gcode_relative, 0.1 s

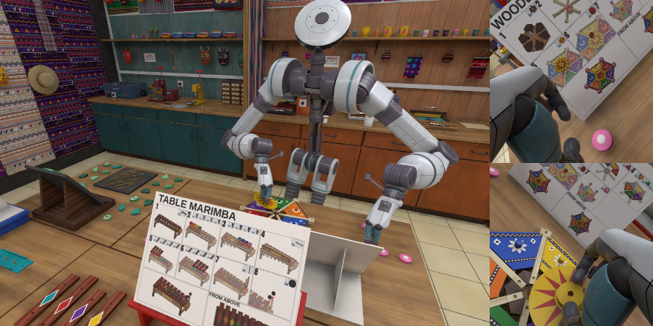R 439 19 889, 0 0 -100, 76 64 0, 17, tips 24 31 134, 26 82 135, 9 55 79. L 420 482 911, -1 1 -100, -100 -5 1, 16, tips 24 -32 133, 26 -83 136, 8 -54 93. Base. Camera 1234 590 1536, -68 -60 -43, -66 75 1

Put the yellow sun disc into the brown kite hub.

T1 G91 G1 X-5.5 Y11.3 Z-9.1 A0.0 B0.0 C0.0 S1.3
T2 G91 G1 X0.6 Y5.5 Z0.1 A-0.1 B0.0 C-0.6 S15.8
